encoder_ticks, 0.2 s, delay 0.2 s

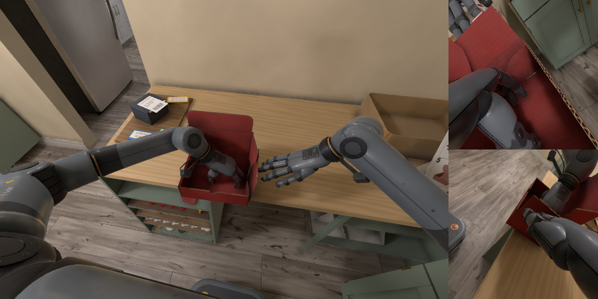R joints 25 54 -30 123 81 -80 -37, 457 -137 907, 0 -11 -99, -1 99 -11, 31, tips 58 103 74, 33 142 97, 6 159 93, -22 144 97. L joints 33 55 -52 95 -88 53 124, 462 86 819, 1 0 -100, -11 99 0, 64, tips 17 -8 123, 27 -90 125, 6 -88 124, -13 -40 67. Torso joints 659. Base. Head 12 50. Camera 123 15 1409, 63 13 -76, 21 -98 0
2335,2661,1709,3443,2971,1133,1626,31,58,103,74,33,142,97,6,159,93,-22,144,97,2424,2674,1458,3126,1045,2650,3453,64,17,-8,123,27,-90,125,6,-88,124,-13,-40,67,659,0,0,2048,2183,2617

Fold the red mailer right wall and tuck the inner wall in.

2175,2695,1876,3449,3127,1211,1503,30,58,103,74,33,142,97,6,156,97,-22,144,97,2423,2665,1451,3110,1040,2649,3451,62,18,-10,124,27,-84,125,6,-91,126,-13,-40,66,658,0,0,2047,2183,2617
